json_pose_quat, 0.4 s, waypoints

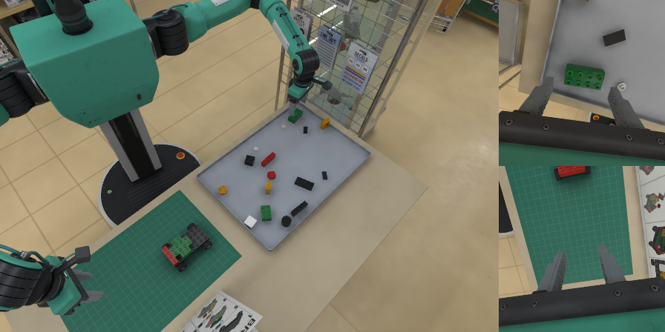R 645 -261 213, -4 26 -97, 99 16 1, 46. L 371 590 66, 0 0 -100, 32 -95 0, 78. Base. Camera 977 -63 963, -45 32 -84, 56 83 1
{"right": {"position": [0.645, -0.261, 0.213], "rotation": [0.099, -0.644, -0.754, -0.088], "gripper": 0.046}, "left": {"position": [0.371, 0.590, 0.066], "rotation": [0.001, -0.987, -0.163, 0.000], "gripper": 0.078}, "base": [0.000, 0.000, 0.000]}

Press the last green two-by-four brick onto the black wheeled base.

{"left": {"position": [0.371, 0.588, 0.066]}}
